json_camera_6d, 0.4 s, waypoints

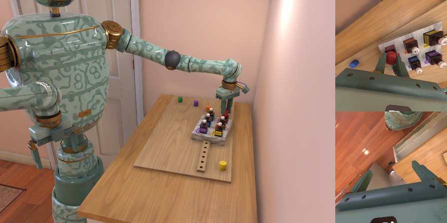R -347 141 820, 0 89 45, 66 -34 67, 110. L 280 -4 1244, -1 89 46, -83 25 -50, 26. Base. Camera 1526, 0 -89 -45
{"right": {"position": [-0.347, 0.141, 0.820], "rotation": [-0.748, -0.304, 0.590, 0.664, -0.336, 0.668], "gripper": 0.110}, "left": {"position": [0.280, -0.004, 1.244], "rotation": [0.559, 0.384, -0.735, -0.829, 0.253, -0.499], "gripper": 0.026}, "base": [0.000, 0.000, 0.000]}

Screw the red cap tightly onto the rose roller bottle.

{"right": {"position": [-0.348, 0.141, 0.820], "rotation": [-0.748, -0.304, 0.591, 0.664, -0.336, 0.668], "gripper": 0.110}, "left": {"position": [0.280, -0.004, 1.243], "rotation": [0.551, 0.387, -0.739, -0.834, 0.249, -0.492], "gripper": 0.036}, "base": [0.000, 0.000, 0.000]}
